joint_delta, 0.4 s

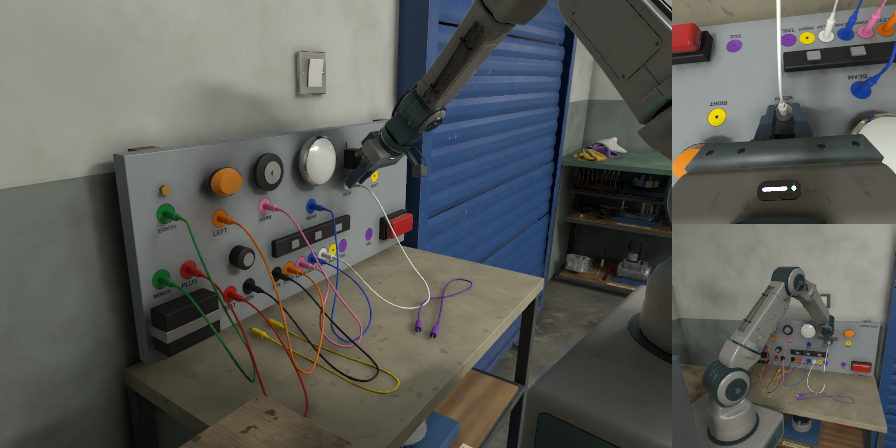R joints 21 40 5 94 -108 -16 88, 741 -147 236, 70 9 -71, -14 99 0, 23. Torso joints 567. Base. Camera 8 620 453, 69 -67 -29, -69 -72 0

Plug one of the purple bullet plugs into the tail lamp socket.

R508480502521504495492500 B500500500
